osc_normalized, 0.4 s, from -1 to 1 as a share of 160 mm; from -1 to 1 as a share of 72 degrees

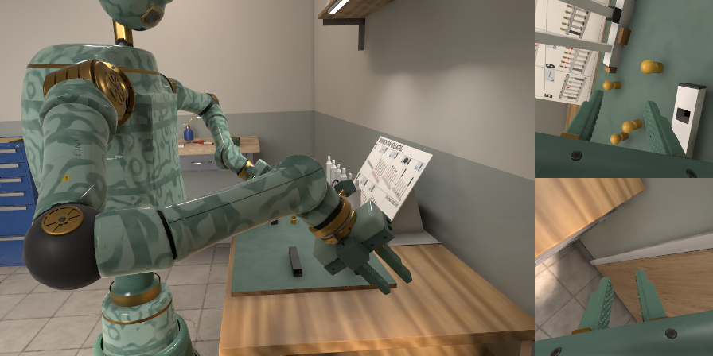R 524 -388 168, 68 1 -73, 70 -32 65, 28. L 403 312 113, 78 3 -62, -62 -5 -79, 49. Base. Camera 319 -891 455, 4 97 -23, 100 -5 -3

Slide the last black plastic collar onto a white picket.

[0.000, 0.000, 0.000, 0.000, 0.000, 0.000, 0.49, -0.313, 0.234, -0.022, 0.477, -0.008, -0.340, 0.11, 0.000, 0.000, 0.000]
